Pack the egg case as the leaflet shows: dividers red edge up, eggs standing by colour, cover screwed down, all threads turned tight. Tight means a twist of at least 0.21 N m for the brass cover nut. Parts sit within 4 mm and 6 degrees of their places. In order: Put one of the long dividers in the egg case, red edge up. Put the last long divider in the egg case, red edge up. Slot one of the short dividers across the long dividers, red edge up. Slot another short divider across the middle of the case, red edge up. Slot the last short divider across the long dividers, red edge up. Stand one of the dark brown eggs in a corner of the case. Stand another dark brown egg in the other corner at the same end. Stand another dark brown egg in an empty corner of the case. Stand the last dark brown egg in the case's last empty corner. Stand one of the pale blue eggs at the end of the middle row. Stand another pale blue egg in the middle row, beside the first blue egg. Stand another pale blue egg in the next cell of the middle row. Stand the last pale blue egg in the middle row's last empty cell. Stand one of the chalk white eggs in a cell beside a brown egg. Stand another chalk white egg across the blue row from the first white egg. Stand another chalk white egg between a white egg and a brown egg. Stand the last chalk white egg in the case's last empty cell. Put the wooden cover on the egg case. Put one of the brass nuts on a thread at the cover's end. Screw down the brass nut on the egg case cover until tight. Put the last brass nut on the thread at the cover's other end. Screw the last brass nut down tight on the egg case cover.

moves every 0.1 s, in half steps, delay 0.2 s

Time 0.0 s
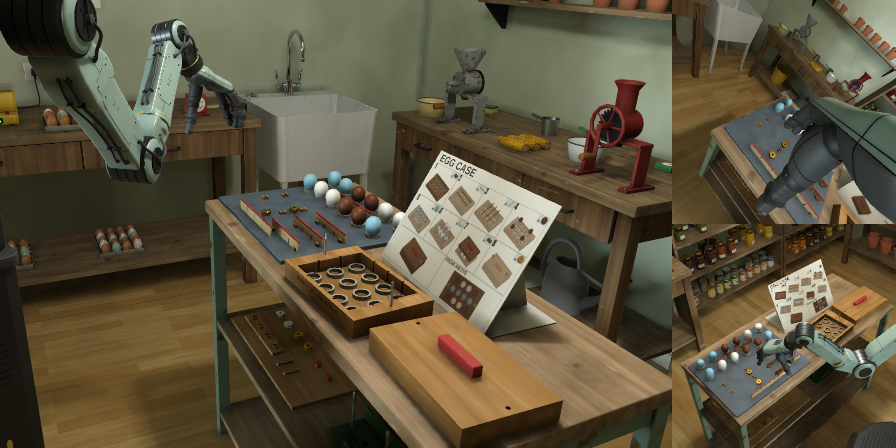C522 R423599668500600500569500573115t519487648i527625649m505626650r484626645e398598578

hold
R500496500
R500484500e500484500
R500468500e499466498
R500454500e500456500
R499448498e501454504
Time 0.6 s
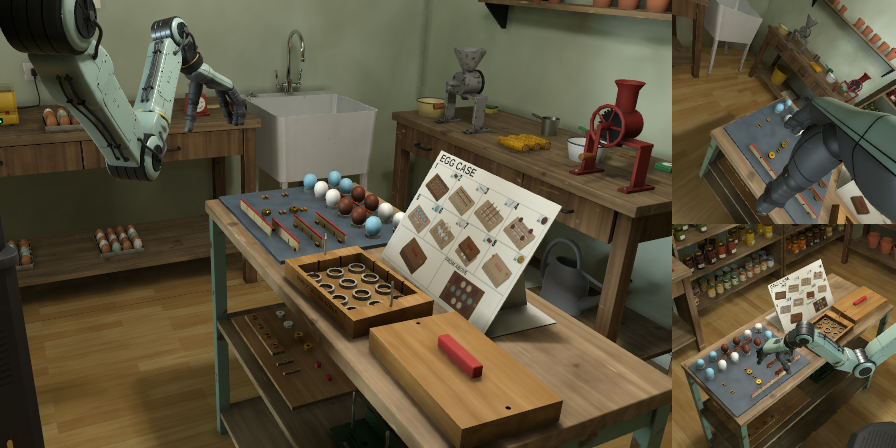C522 R423594668500600500569500573115t519487648i527625649m505626650r484626645e398594578

R499450498e501456504
R500456500e501458502
R501462502e500460500
R502462499e500460500
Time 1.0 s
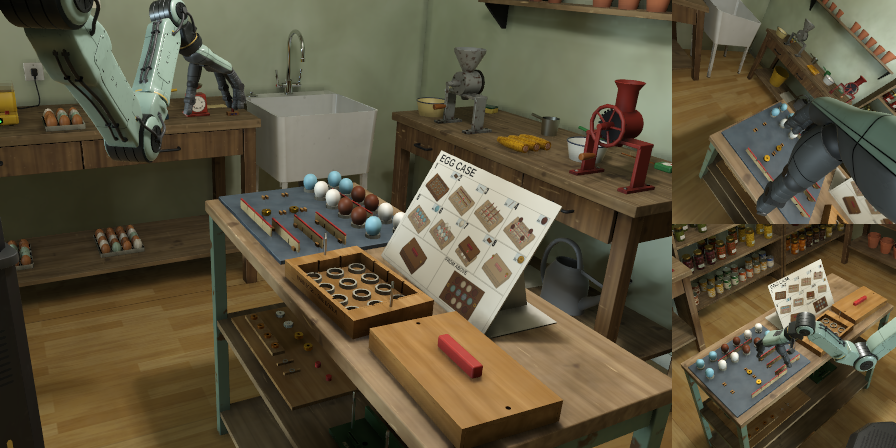C522 R423584668500600500569500573115t519487648i527625649m505626650r484626645e398584579

R501460497e500462500
R500462500e500462500
R500468500e499464496
R500480500e500472494
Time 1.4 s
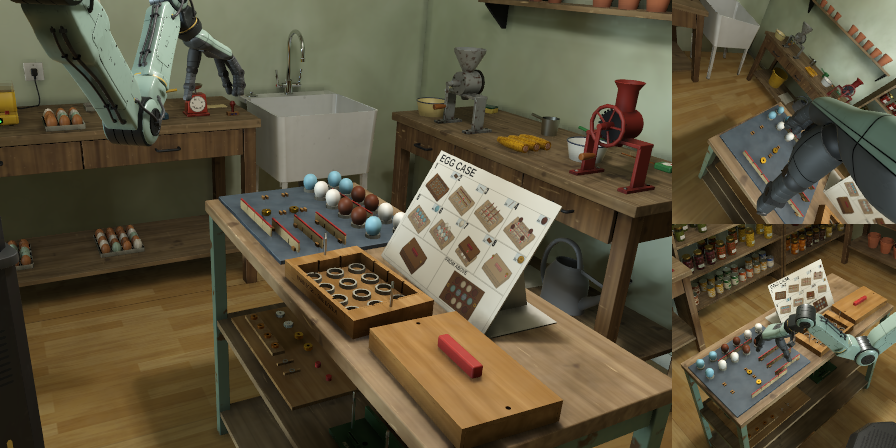C522 R423575668500600500569500573115t519487648i527625649m505626650r484626645e399575579

hold
hold
hold
hold
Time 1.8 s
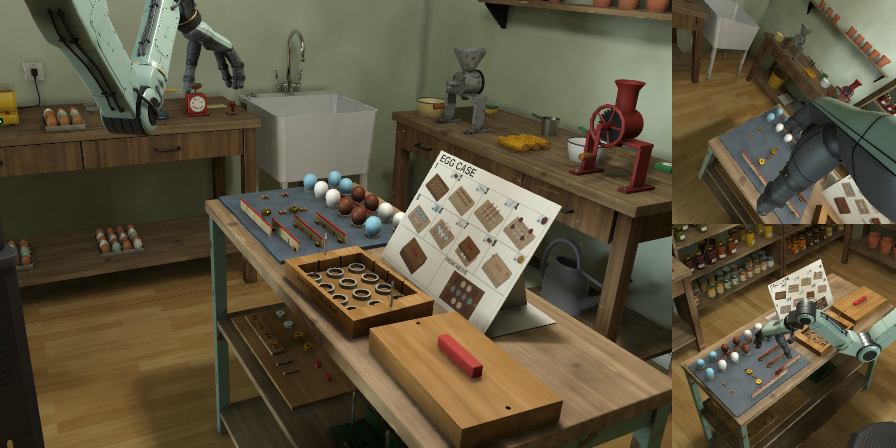C522 R423573668500600500569500573115t519487648i527625649m505626650r484626645e398572578

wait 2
Ri498500500m500485500r500494501
Ri495500500m500453488r500468498
Ri493500499m502433460r501430472
Rm503446443r503431442
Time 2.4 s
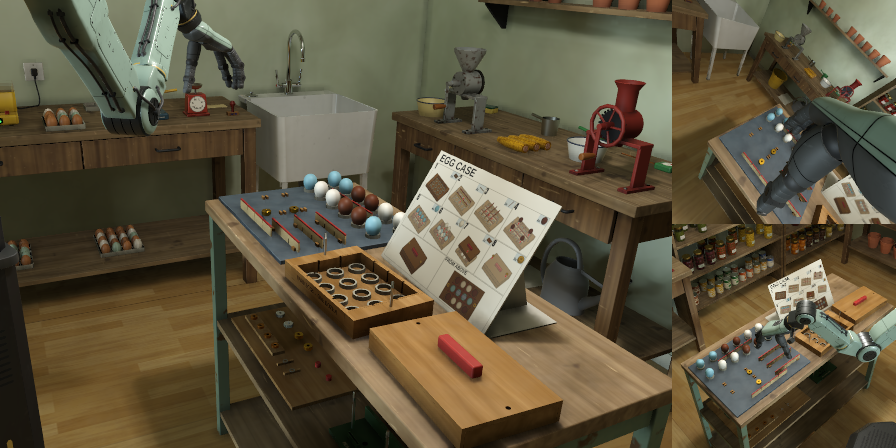C522 R423573668500600500569500573115t519487648i526625649m505617650r484622646e398572578

Rm503474454r506461442
Rr503490465
Rm500499494r500498489
Rm500500498r500500494
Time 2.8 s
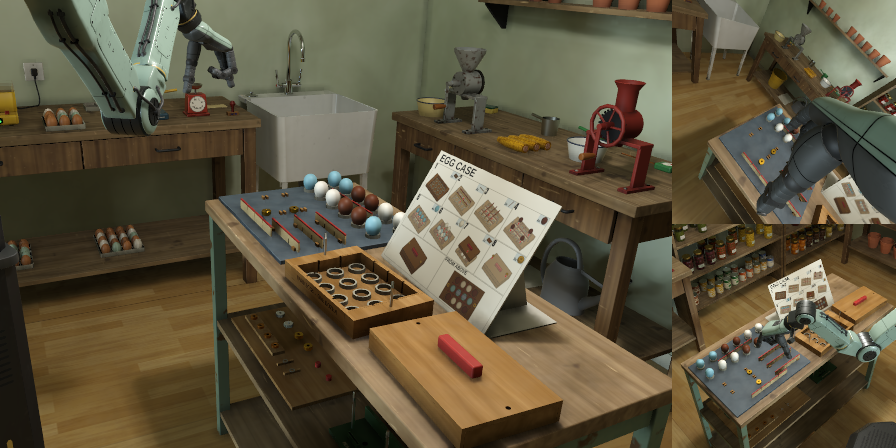C522 R423573668500600500569500573083t519487647i520625648m508553593r487549588e398572578

B500500501
B500500506
B499500514
B499500522
